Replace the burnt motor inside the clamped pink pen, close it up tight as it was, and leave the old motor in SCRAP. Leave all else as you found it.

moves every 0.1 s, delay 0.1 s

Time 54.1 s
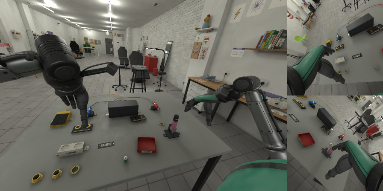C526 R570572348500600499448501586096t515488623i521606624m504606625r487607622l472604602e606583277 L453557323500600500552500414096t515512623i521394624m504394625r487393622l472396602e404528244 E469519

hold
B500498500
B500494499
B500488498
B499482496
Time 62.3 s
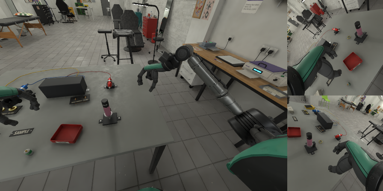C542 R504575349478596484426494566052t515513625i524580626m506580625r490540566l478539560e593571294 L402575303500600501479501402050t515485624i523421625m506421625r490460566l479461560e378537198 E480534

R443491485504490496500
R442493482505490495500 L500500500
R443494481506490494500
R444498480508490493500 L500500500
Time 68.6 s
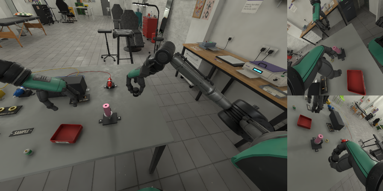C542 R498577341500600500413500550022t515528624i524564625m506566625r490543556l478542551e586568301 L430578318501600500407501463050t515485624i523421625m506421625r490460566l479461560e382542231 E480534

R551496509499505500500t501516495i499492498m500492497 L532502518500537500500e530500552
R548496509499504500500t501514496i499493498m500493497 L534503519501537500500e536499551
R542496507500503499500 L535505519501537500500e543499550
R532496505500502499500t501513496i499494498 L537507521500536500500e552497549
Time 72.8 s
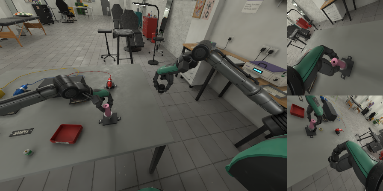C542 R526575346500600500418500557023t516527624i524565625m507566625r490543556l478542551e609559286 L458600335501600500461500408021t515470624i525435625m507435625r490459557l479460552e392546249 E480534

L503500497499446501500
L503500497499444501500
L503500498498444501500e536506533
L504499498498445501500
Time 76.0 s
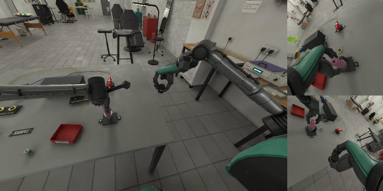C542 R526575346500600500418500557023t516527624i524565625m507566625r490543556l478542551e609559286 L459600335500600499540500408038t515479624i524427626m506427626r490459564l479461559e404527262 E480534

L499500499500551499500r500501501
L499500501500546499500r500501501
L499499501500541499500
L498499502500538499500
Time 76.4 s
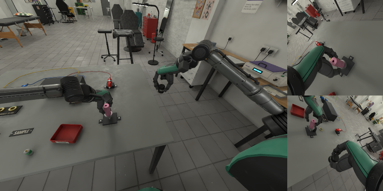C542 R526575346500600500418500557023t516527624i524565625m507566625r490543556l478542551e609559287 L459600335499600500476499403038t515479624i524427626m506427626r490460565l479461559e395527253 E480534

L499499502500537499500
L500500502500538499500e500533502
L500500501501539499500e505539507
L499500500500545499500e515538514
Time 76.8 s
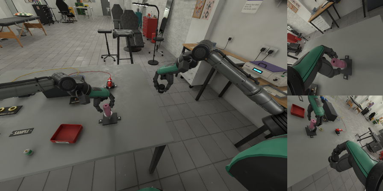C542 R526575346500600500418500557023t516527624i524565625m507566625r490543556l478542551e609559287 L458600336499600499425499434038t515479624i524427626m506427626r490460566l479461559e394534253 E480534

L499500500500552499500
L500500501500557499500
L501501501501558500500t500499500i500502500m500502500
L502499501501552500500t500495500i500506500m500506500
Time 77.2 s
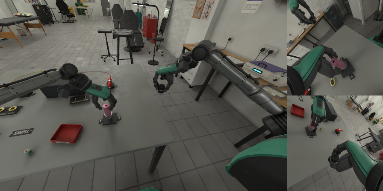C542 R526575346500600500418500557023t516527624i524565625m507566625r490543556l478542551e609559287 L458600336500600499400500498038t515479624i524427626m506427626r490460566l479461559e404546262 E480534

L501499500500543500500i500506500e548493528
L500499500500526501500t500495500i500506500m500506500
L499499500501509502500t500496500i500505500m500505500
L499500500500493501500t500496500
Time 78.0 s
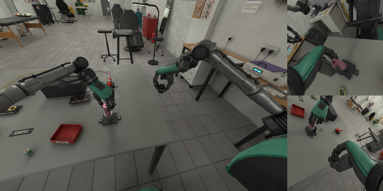C542 R526575346500600500418500557023t516527624i524565625m507566625r490543556l478542551e609559287 L458600336500600500406500535023t515473624i524435626m506434625r490460565l479461559e414546269 E480534

L499499499500444500500i498510497m500509497r500500497e455492464
L499499499501445500500r500500497l501499498
L499499499501450500500r500500497l500500498
L499499499500454500500r500500497l500500498
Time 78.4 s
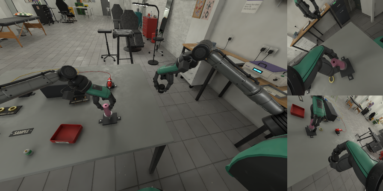C542 R526575346500600500418500557023t516527624i524565625m507566625r490543556l478542551e609559287 L458600336499600499407499463022t515472624i524435626m506434625r490460561l479460556e397544256 E480534

L499499498500456500500e490477489
L499499498500458500500r500499497l500499498
L499499498500459500500e499491499
L500500498500457501500
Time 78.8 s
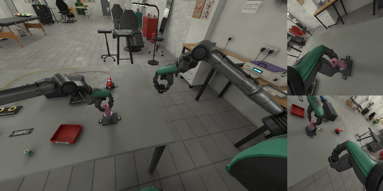C542 R526575346500600500418500557023t516527624i524565625m507566625r490543556l478542551e609559286 L458600335500600499446499416022t515471624i524435626m506434625r490460558l479460553e392536251 E480534

L500500498500453501500r499499499l500499498
L500499498500449501500
L500500499500444501500e527501528
L500500499499441502500r500498499
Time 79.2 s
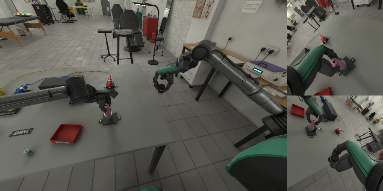C542 R526575346500600500418500557023t516527624i524565625m507566625r490543556l478542551e609559286 L459600335501600500507499400022t515471624i524434626m506434625r490459557l478459551e396537255 E480534

L500499499499439502500e542504534
L500499499499439501500
L501499499500439501500
L501500499499440501500e549503525
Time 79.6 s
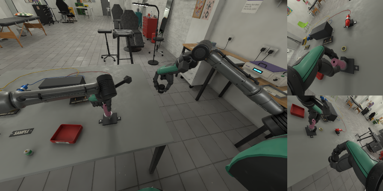C542 R526575346500600500418500557023t516527624i524565625m507566625r490543556l478542551e609559286 L459600336501600500579499439022t516472624i524435626m506435625r490457556l478459551e411539268 E480534

L501500499498440501500e550487522
L501499499499445501500e546484517
L501499499500454501500
L501499499500469501500
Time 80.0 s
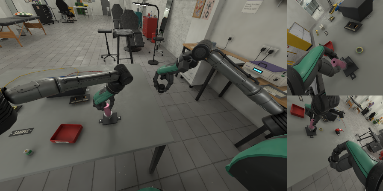C542 R526575346500600500418500557023t516527624i524565625m507566625r490543556l478542551e609559286 L459600336501600500600499509022t516472624i524435626m506435625r490457556l478459551e431537276 E480534

L500499499499485500500
hold
hold
L500499499500500500500
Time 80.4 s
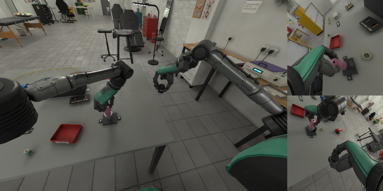C542 R526575346500600500418500557023t516527624i524565625m507566625r490543556l478542551e609559286 L459600336500600499589500545022t517472624i524435626m506436625r490457556l478459551e437539278 E480534

hold
hold
hold
L501499499501504500500t500487497i499508498m500506498
L502499500501508500500t500494499i500503499m500502499
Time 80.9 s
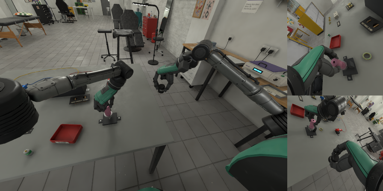C542 R526575346500600500418500557023t516527624i524565625m507566625r490543556l478542551e609559286 L459600336500600499589501546022t517473624i524436625m506436625r490457556l478459551e437539278 E480534

L502499500501517499500t500501500i500499500m500499500e490487498
L501499499500528499500
L500500499500542499500t499503500i499499500m500499500e472479492
L500500500500553500500t499503500i499499500m500498500
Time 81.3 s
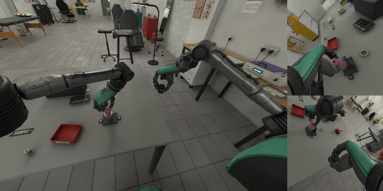C542 R526575346500600500418500557023t516527624i524565625m507566625r490543556l478542551e609559287 L459600336500600500597500526025t517473624i524433626m506434625r490457556l478459551e433535277 E480534

L500499500501558499500t499505500i500497500m500495500
L500499499500558499500i500494499m500493499r500501502l501502503
L499499499500557499500t499503500i500495499m500494499r500502506l500502505
L499500499501557500500i500498500m500498500r500501504l500501504e457491472
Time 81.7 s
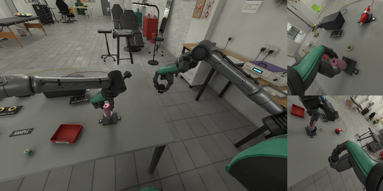C542 R526575346500600500418500557023t516527624i524565625m507566625r490543556l478542551e609559286 L459600336500600500587499450034t516478624i524429626m506429625r490457556l478459551e417528271 E480534

L499500499501558499500r500501506l500501505
L499499499500557499500i500501500r500501505e463496469
L498499500500555499500l501500504
L499500500500552499500l501500502e478498477
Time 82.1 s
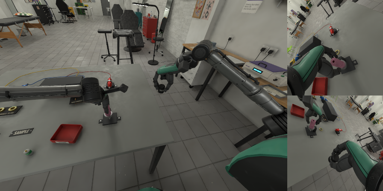C542 R526575346500600500418500557023t516527624i524565625m507566625r490543556l478542551e609559287 L459600335500600499523499403038t516479624i524427626m506427625r490459564l478461558e401525259 E480534

L499499501501546499500r500500501
L499499501501540499500
L498500501500537499500
L498499502500536499500
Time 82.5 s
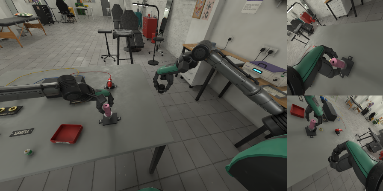C542 R526575346500600500418500557023t516527624i524565625m507566625r490543556l478542551e609559287 L459600335499600500458499409037t516479624i524427625m506427625r490460566l479461560e395526253 E480534

L499499502500537499500e498534501
L500500501500539499500
L499500500500544499500e512540512
L500499501501551499500
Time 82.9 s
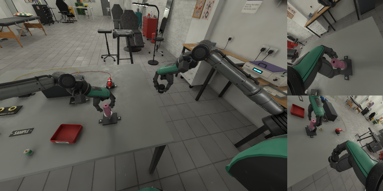C542 R526575346500600500418500557023t516527624i524565625m507566625r490543556l478542551e609559287 L458600335500600499418499443037t516479624i524427625m506427625r490460566l479461560e395537254 E480534

Rt500514496i498494499m500492497 L500501501501556500500
L501500501501558500500
L501500500500554500500t499496500i500505500m500505500
L501499500500545500500t499490500e550494530
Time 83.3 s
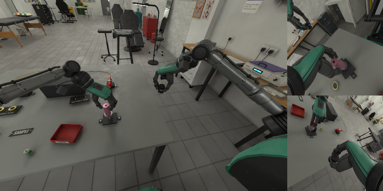C542 R526575346500600500418500557023t516528624i524565626m507566625r490543556l478542551e609559287 L458600336500600500401500514037t516479624i524427625m506427625r490460566l479461560e408546265 E480534

L500499501500530501500i500505500m500505500
L499499501501512501500t500502500i500505500m500505500
L500500500500496501500i500505500m500505500
L499500500500484502500t500495499i500501500m500501500
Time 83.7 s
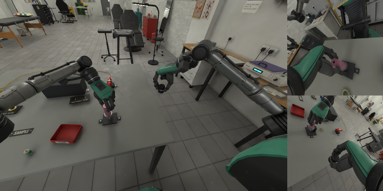C542 R526575346500600500418500557023t515528624i524565626m507566625r490543556l478542551e609559286 L458600336501600499417502555026t515474625i524433625m506433625r490460566l479461560e422545273 E480534

L499500500500473502500t501487497i499503498m500503498r500500497l500500498
L498500500500462501500t501485497i499504498m500503498l501500497e458502475
L499499499500452500500t502488497m500505497r500500497
L499499499500445500500t502488498i499507499m500506498r500500497l501499497e453493464
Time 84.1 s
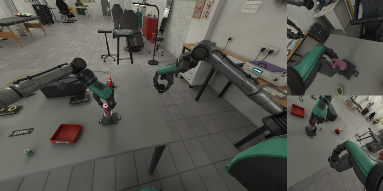C542 R526575346500600500418500557023t515528624i524565626m507566625r490543556l478542551e609559286 L458600336500600499403500523024t515473624i524434625m506434625r490460564l479461558e411546267 E480534

L500499499501444500500t502487497i499508498m500507497r500500497
L500499499501449500500t502485496i499509498m500508497r500500497l500500498
L500499499500453500500r500500497l500500498
L500499499500457500500l500500498e490476489
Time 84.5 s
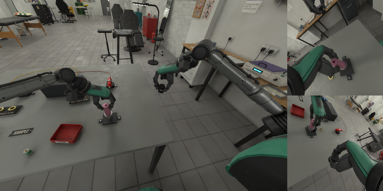C542 R526575346500600500418500557023t515528624i524565626m507566625r490543556l478542551e609559287 L458600336500600500413500451023t515472624i524434625m506434625r490460560l479460555e395542254 E480534

L500499499500459500500r500499497l500499498e495481494
L501499499500459501500
L501500499500457501500
L501499499500454501500r499499499l500499499
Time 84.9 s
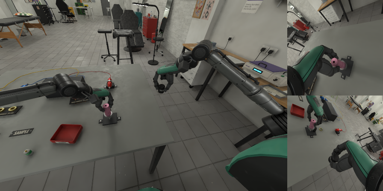C542 R526575346500600500418500557023t515528624i524565626m507566625r490543556l478542551e609559286 L458600335501600499449500414023t514471624i524434625m506434625r490459558l479460552e393535251 E480534

L501499499500451501500
L501500500500445502500
L501499500500441502500t503486496r500498499l500499499e533502532
L501499500500440502500
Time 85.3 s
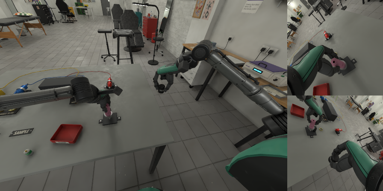C542 R526575346500600500418500557023t515528624i524565626m507566625r490543556l478542551e609559286 L459600335502600499523499403023t514471624i524434625m506434625r490458556l478459551e399536258 E480534

L501499500499440502500e546506533
L501499501499439502500
L501500501499439502500e551506526
L501500500499439502500e551495522
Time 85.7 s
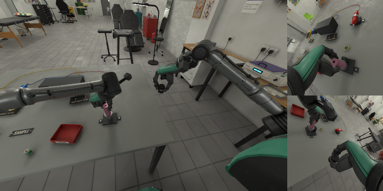C542 R526575346500600500418500557023t515528624i524565626m507566625r490543556l478542551e609559287 L459600336501600500588499453023t515472624i524434625m506434624r490457556l478458551e415539270 E480534

L501499501499443501500e547495517
L501499501499452501500
L501499501499465501500e529505506
L500499500499482500500
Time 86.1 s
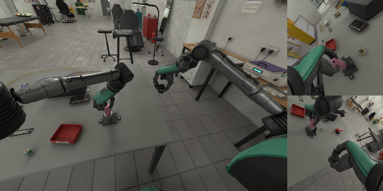C542 R526575346500600500418500557023t515528624i524565626m507566625r490543556l478542551e609559287 L459600336501600500596499529023t515471624i524434625m506434625r490457556l478458551e433539277 E480534

L500499500500494500500
hold
hold
L501499499500502500500t501491498i499505499m500504499
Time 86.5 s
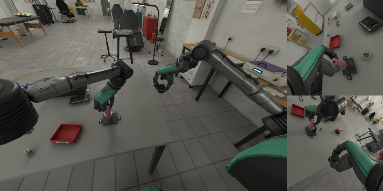C542 R526575346500600500418500557023t515528624i524565626m507566625r490543556l478542551e609559287 L459600336500600500589500545023t515471624i524434625m506434625r490457556l478458551e437539278 E480534

L501499499500506500500t500498500i500501500m500501500
L501499499500516500500t500501500i500499500m500499500e490487498
L501499499500527500500t499502500i500499500m500499500
L500499499500541500500t499502500i500499500m500498500e474479493
